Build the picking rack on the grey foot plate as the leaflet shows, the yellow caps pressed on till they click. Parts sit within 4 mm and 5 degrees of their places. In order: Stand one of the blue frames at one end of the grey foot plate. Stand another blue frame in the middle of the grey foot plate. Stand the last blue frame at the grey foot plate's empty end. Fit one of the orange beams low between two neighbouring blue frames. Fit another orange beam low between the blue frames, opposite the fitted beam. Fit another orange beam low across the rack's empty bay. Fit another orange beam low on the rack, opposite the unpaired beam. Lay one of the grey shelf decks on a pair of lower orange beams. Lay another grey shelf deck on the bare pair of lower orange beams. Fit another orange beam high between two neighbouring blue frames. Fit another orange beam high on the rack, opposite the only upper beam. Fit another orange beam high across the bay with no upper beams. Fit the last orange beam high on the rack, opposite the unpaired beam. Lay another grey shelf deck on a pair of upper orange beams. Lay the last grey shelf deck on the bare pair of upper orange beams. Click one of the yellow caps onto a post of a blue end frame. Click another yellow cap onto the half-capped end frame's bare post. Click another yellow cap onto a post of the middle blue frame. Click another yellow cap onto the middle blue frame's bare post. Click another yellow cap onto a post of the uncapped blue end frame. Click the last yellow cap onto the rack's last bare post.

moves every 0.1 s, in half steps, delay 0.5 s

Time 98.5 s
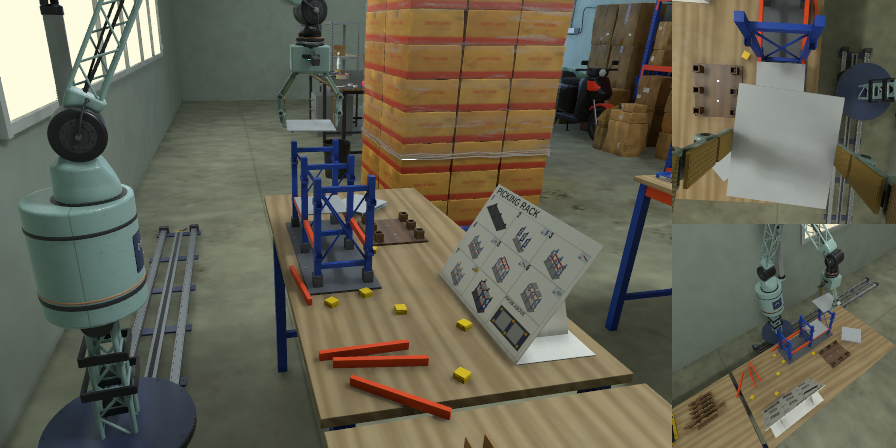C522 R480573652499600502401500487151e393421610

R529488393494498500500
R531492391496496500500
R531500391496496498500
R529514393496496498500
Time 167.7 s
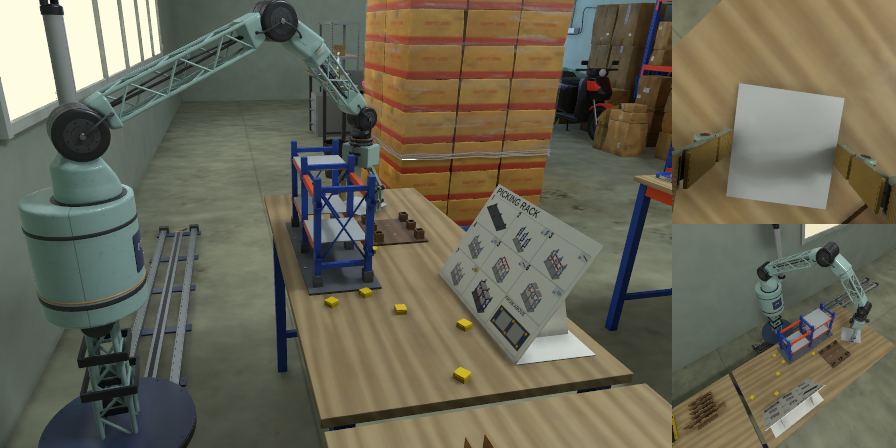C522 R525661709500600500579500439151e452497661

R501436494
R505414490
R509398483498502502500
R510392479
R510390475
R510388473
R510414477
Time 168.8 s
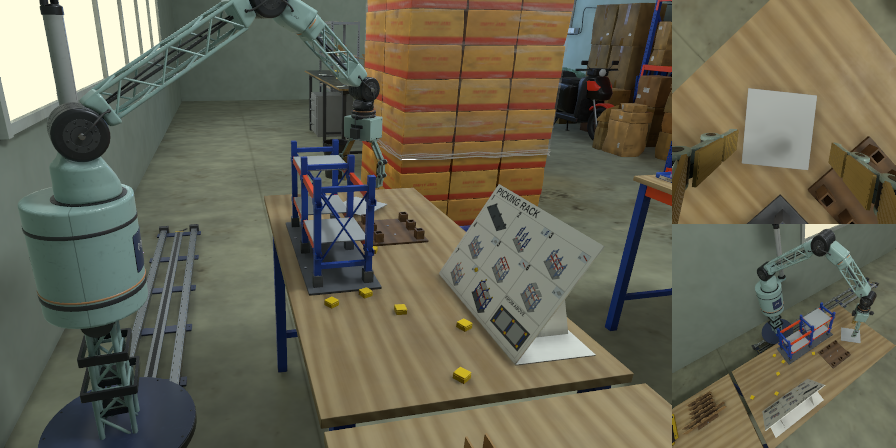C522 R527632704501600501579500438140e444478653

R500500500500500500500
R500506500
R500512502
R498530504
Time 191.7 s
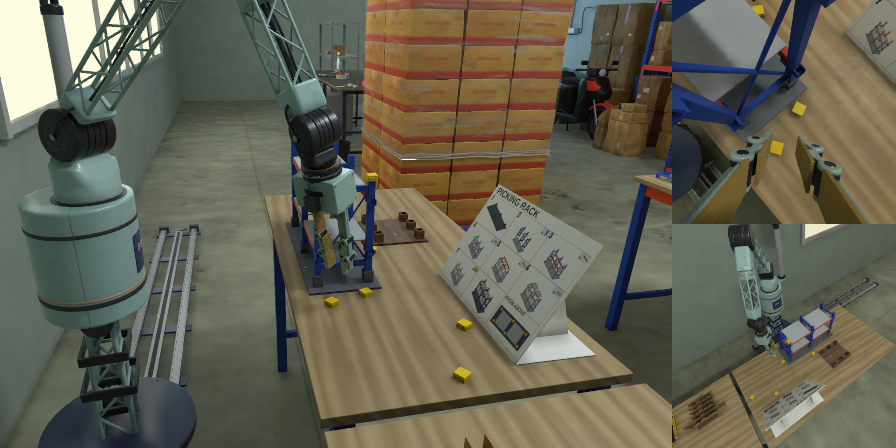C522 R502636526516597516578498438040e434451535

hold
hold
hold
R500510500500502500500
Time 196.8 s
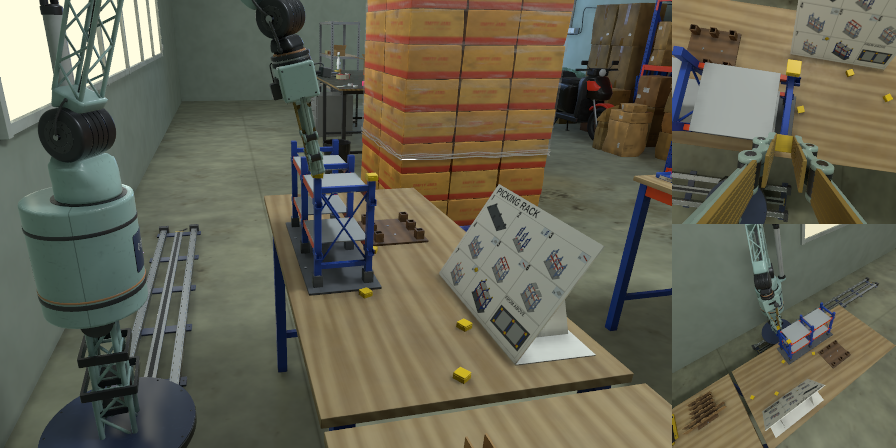C522 R488578547522598504521499402026e385416566

R498506498
R500514500
R500518500
R500518500
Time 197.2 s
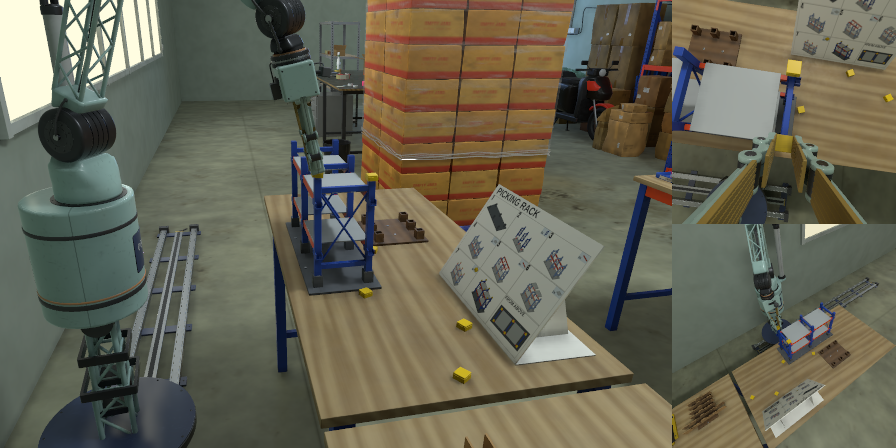C522 R488577547522598505521500402026e385415566

R500520500
R502524500
R504524502
hold
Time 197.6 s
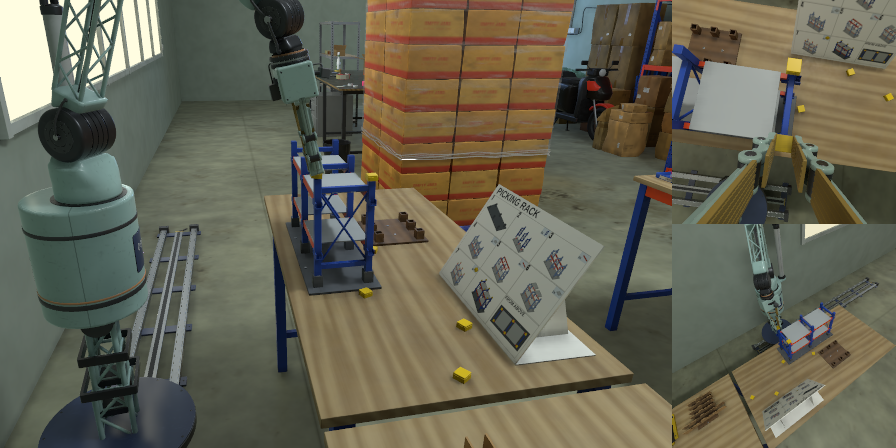C522 R487578547522598505521500402026e385415565

R502512502
R498492500500500500500
R498484500
R498484500
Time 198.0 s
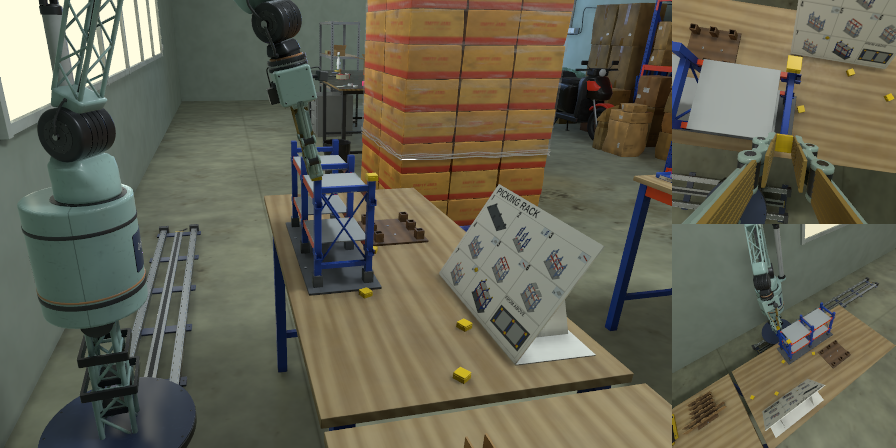C522 R487580546523597505521500402026e386416565

hold
hold
hold
R500498500
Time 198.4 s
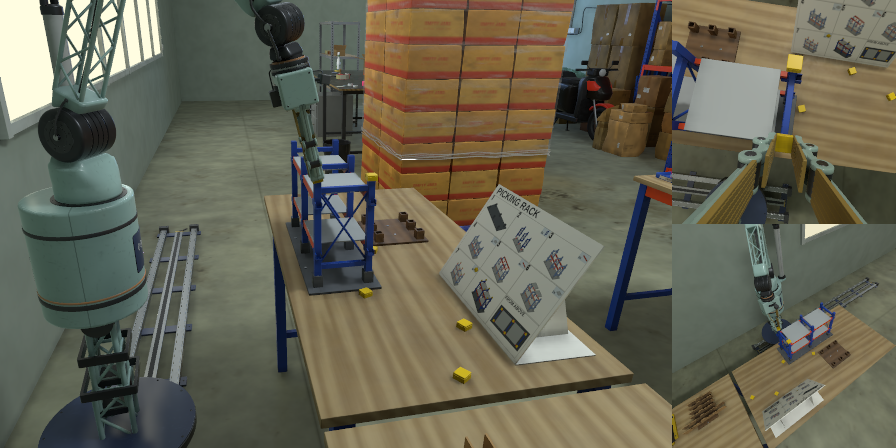C522 R488581547522597505521500402026e388416565

R500496500
hold
R500498500
hold
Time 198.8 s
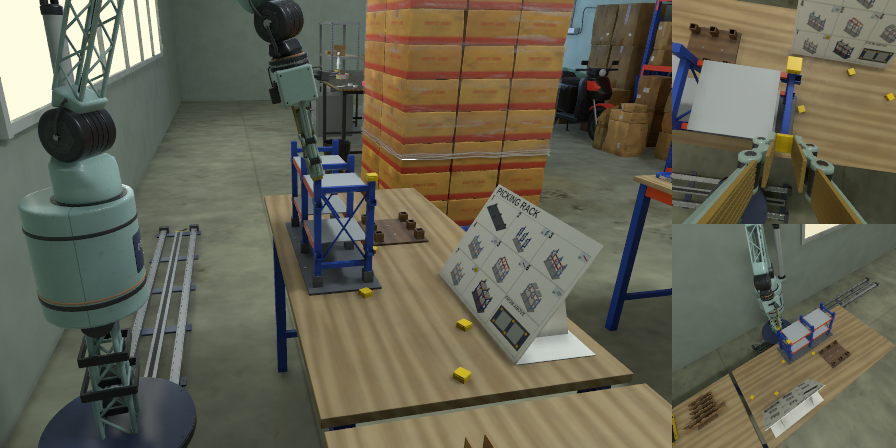C522 R487580547522597505521500402026e386416565

hold
R502498500500500504500
R502496500499500508500
R504496502497500512500
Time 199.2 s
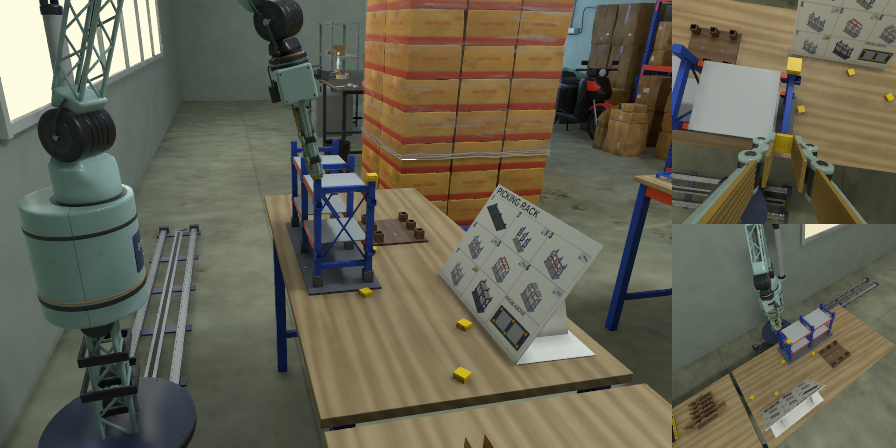C522 R488579547522597505521500402026e386416565

R504494502497500514500
R506494501497500514500
R504494502497500512500
R502498502497500508500
R502498500499500506500
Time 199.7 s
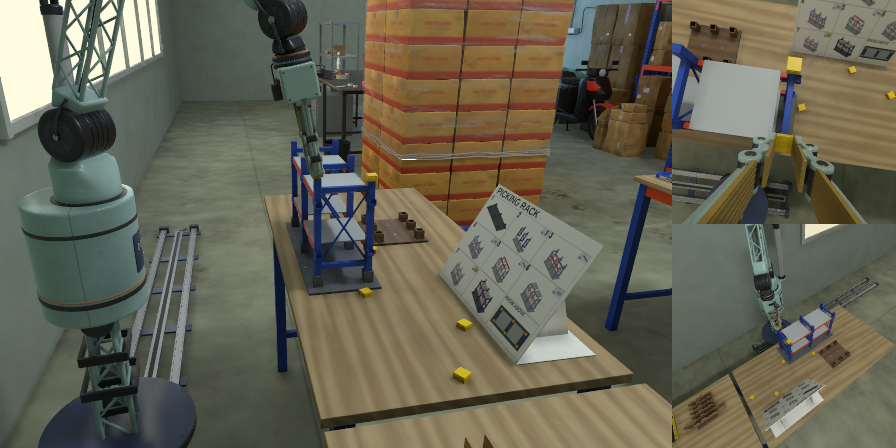C522 R488578547519598504521500402026e387416565

hold
hold
hold
R500508500
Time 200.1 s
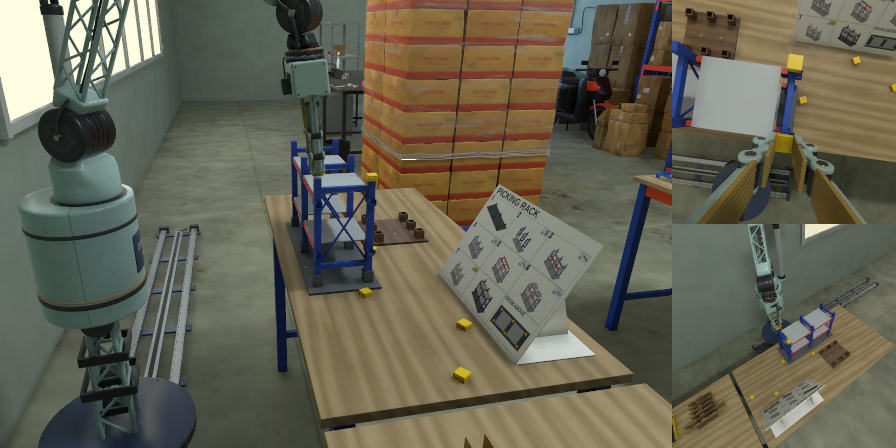C522 R489577547509600502521500402026e391418566

R500516500
R500520500
R500520500
R500520500
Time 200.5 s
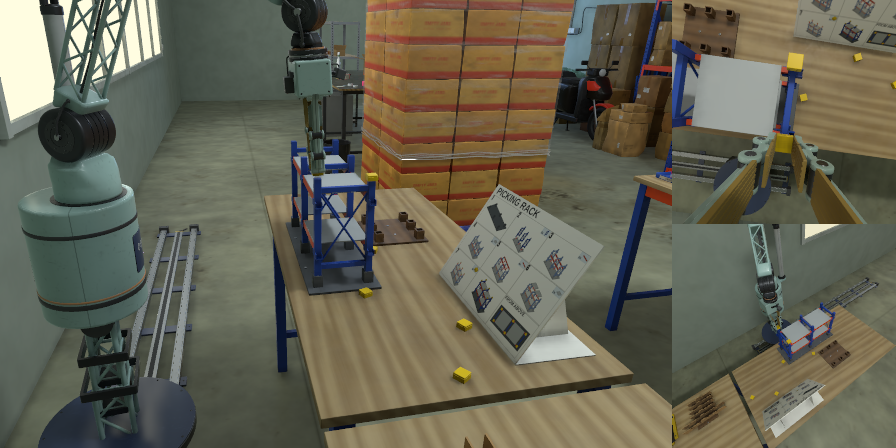C522 R489577547507600502521500402026e393419566

R500520500
R500516500
R500518500
hold
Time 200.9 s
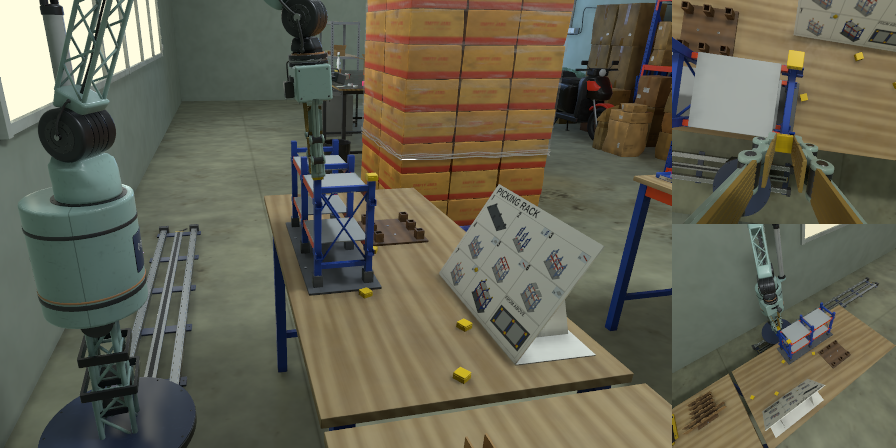C522 R489580547507600502521500402026e395419566

hold
R500508500
R500498500
R500496500
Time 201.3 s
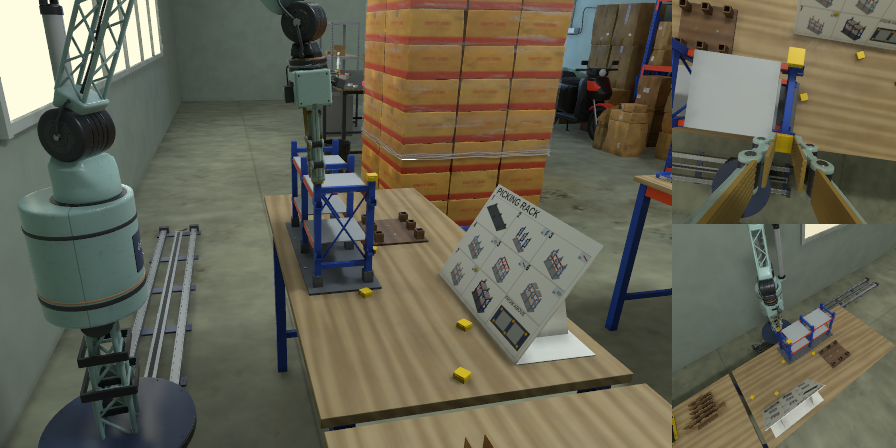C522 R489582547507600502521500402026e396420565

hold
hold
R500504500
R500510500500500498514
hold
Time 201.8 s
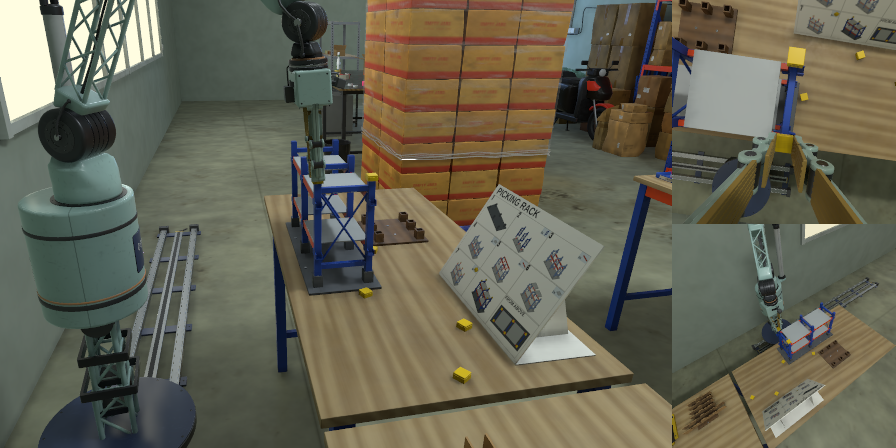C522 R489582547507600502521500402026e396420565

hold
hold
hold
hold
hold
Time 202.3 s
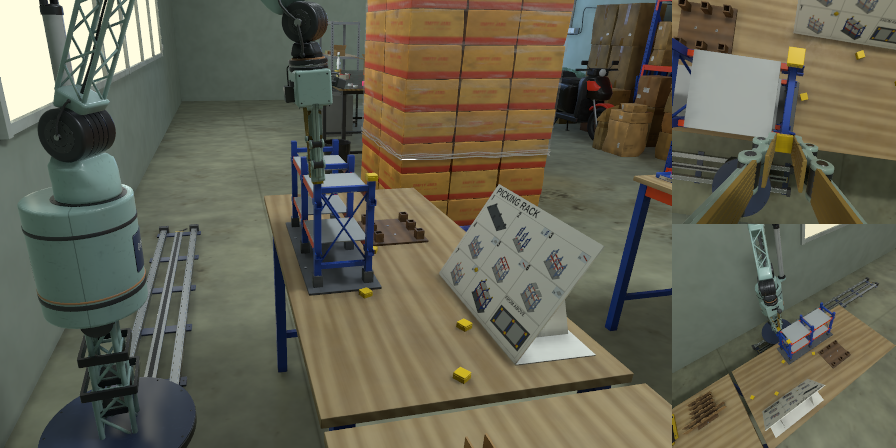C522 R489582547507600502521500402026e396420565

R500486500
R502470502
R507458513
R518460529
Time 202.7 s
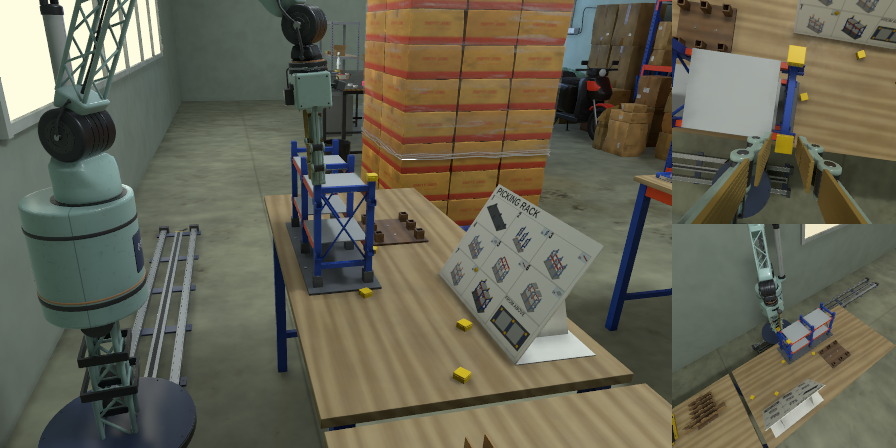C522 R489583547508600502521500402040e397420565

R539474553
R554492572500502502500
R563508585500502504500
R566518589503502508500
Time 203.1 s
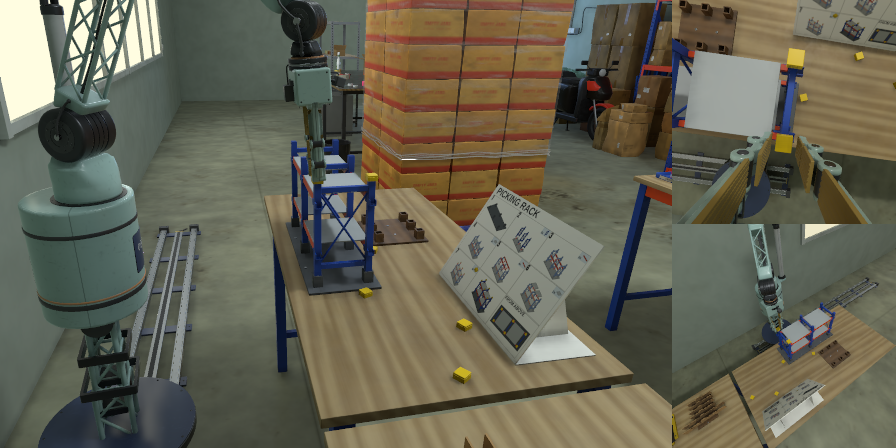C522 R489580547508600502521500402040e395419566

R566522589505500510500
R567526587505500510500
R567528585505502510500
R567532583505502510500
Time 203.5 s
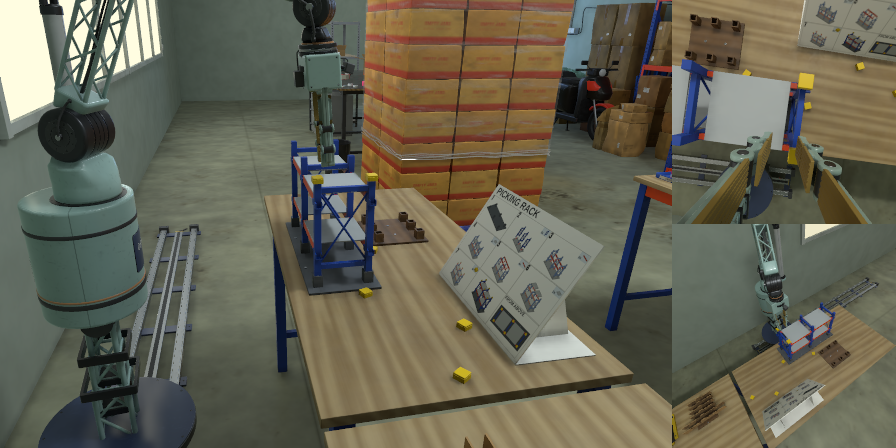C522 R496574557507600501520499402040e396420570

R567544579505504512500
R562554575505508514500
R549572562503516514500
R532592546503520514500
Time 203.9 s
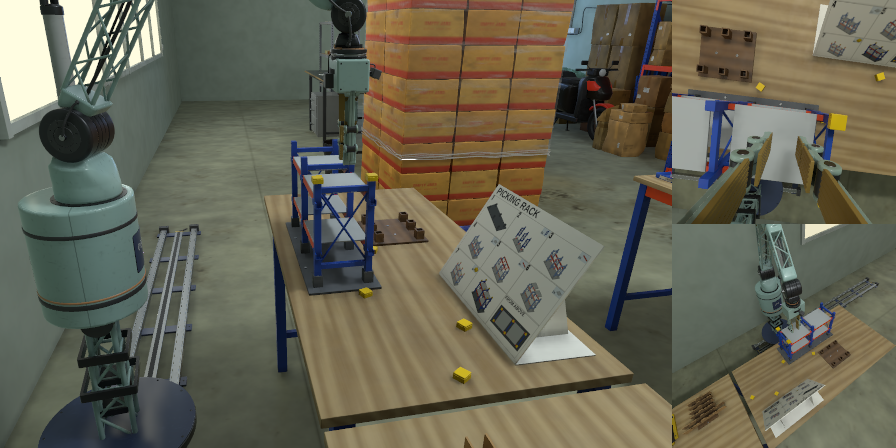C522 R510578576500600501519501402040e412428578

R512604527503524512500
R501610516501524512500
R497612514499524506500
R501612514498522500500
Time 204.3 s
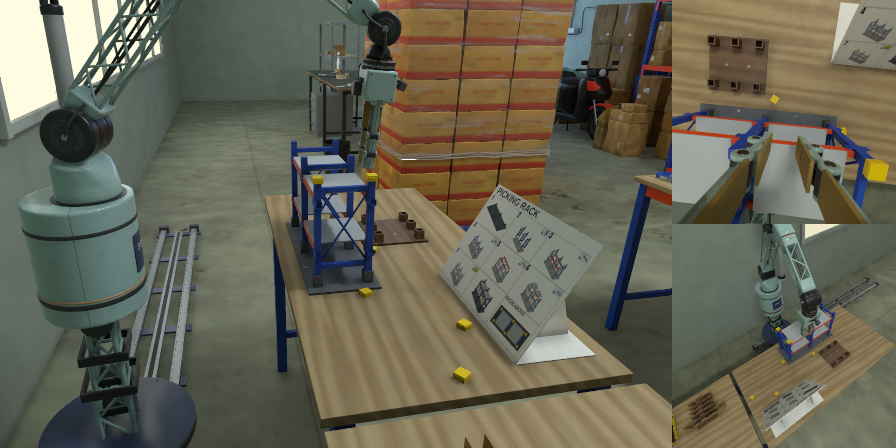C522 R524586592489599503515504401040e432441585

R507608515498522498500
R513604515498520498500
R515596515496518498500
R513580513498514496500
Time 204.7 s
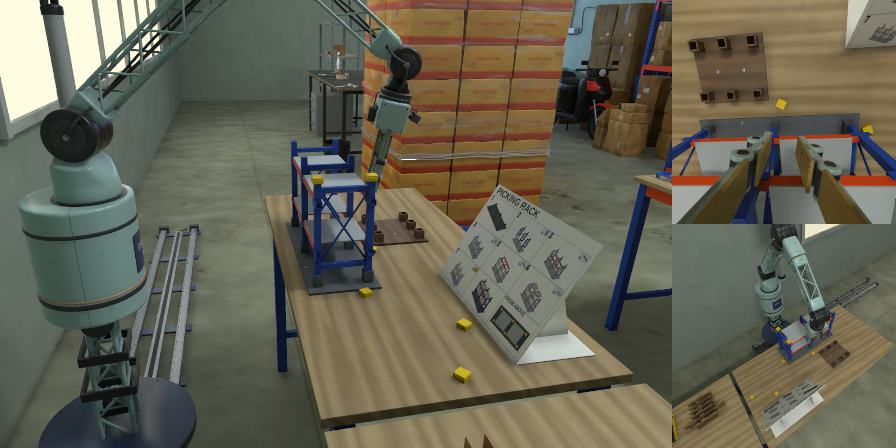C522 R528607600478598505499505400040e449458589

R511562511498512496500
R511548507498510496500
R508532505
R504520504500502498500
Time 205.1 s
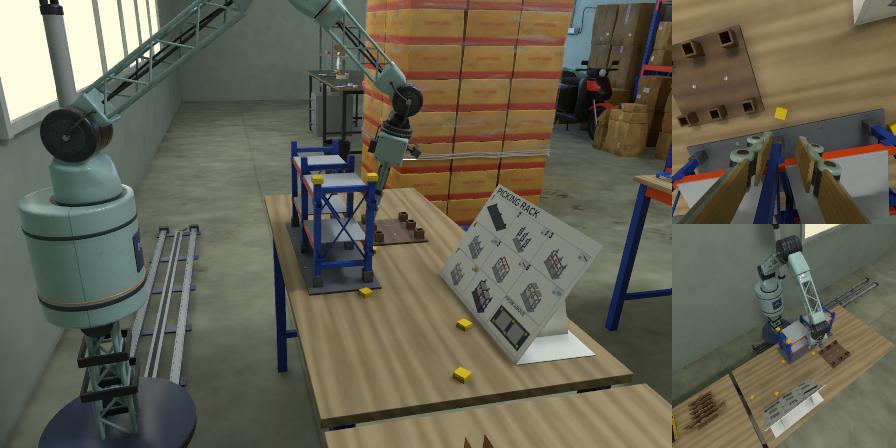C522 R530630603477597506483502402040e460471591

hold
hold
hold
hold
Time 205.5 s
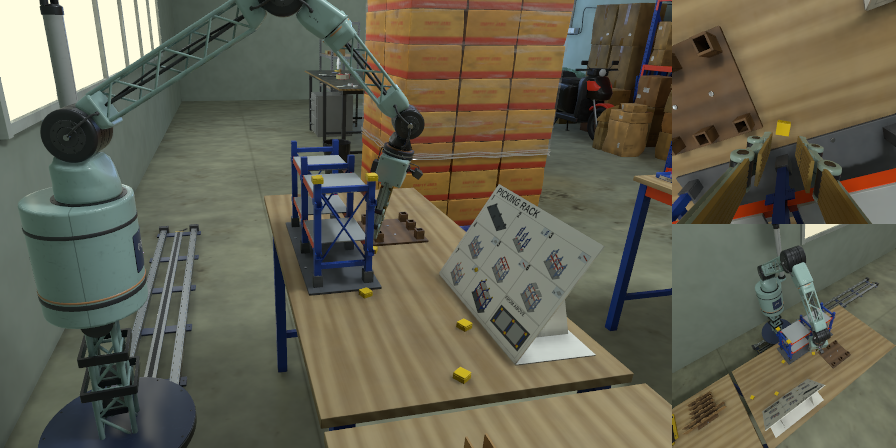C522 R532645605477597506474499404040e466481593

R500516500
R500532500500502500500
R500542500
R500540500
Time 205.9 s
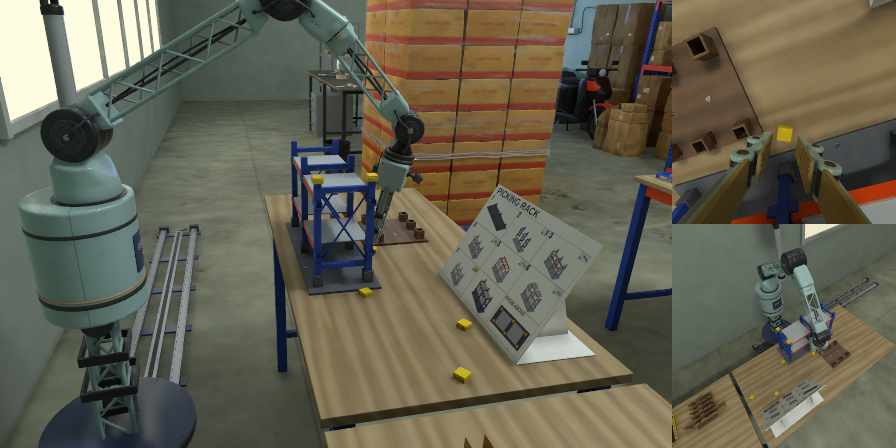C522 R532647606478597506473499404040e467482593

R500528500
R500520500
R500510498
hold
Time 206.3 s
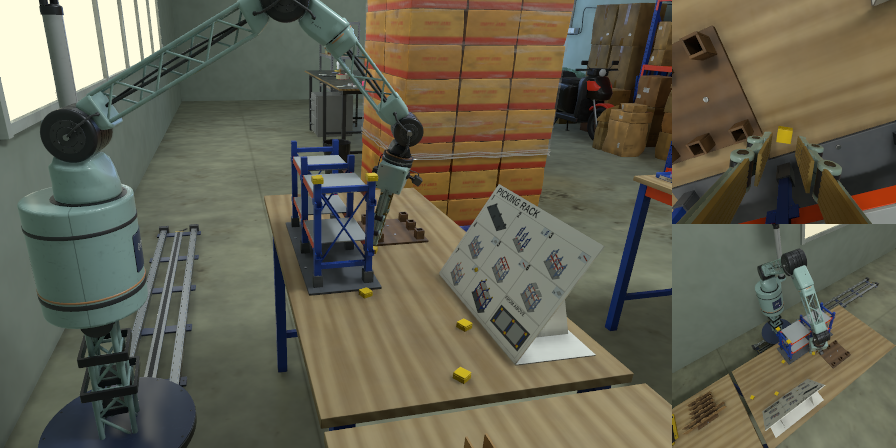C522 R532650606478597506472500404040e468484593

R500500500
R500498500500500498475
R500500500
hold
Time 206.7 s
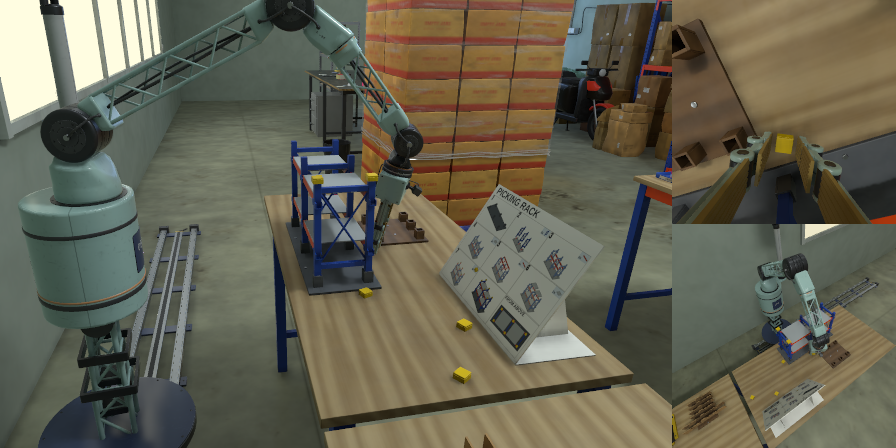C522 R532657606478597506472499404040e471489594

hold
hold
hold
R500486500
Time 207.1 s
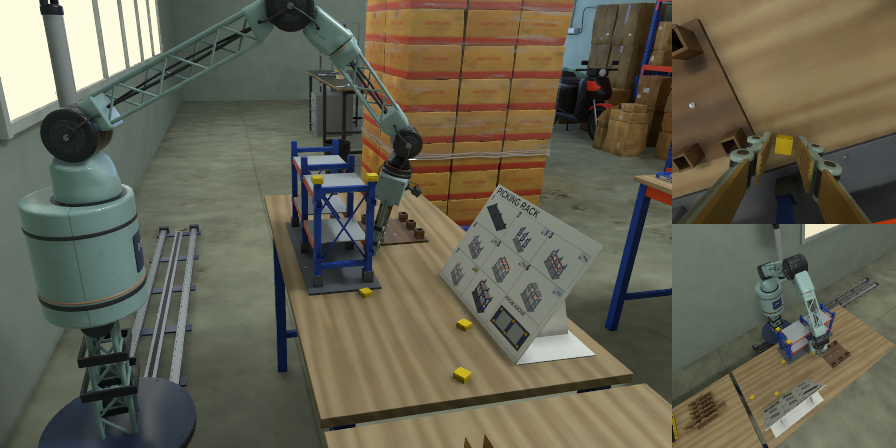C522 R532657606478597506472500404039e471488594

R500470500
R496442502502496500500
R494424502502494502500
R488404503502488502500
R486398503502484502500
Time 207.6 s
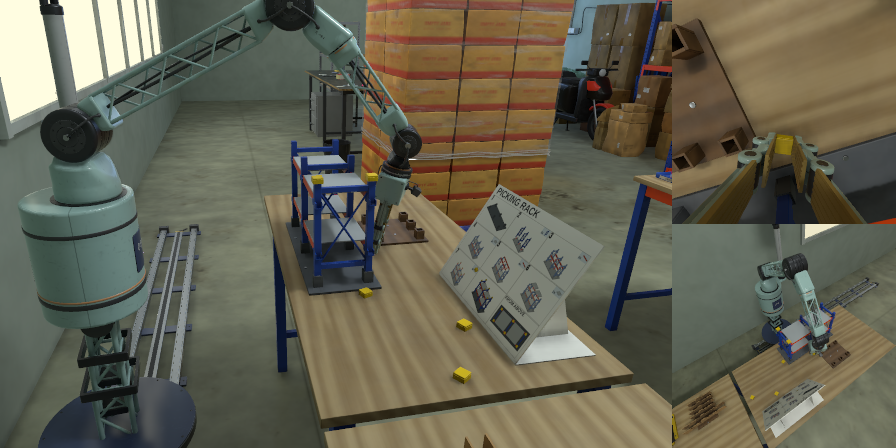C522 R532657606479598506472500404026e470488594

R482394505502482502500
R484392505500480502500
R485392507498480504500
R485392507496480504500
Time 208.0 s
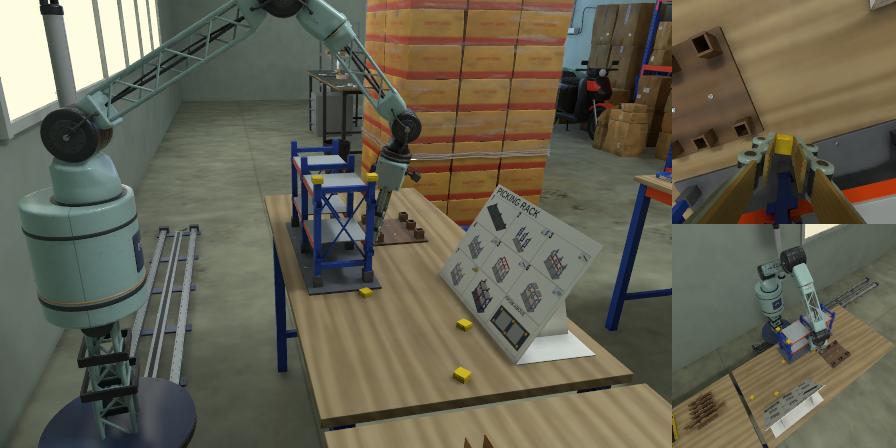C522 R532644606480598506475501403026e466480593

R489394509496478504500
R493392509496480504500
R497394510496482504500
R499398510496482504500
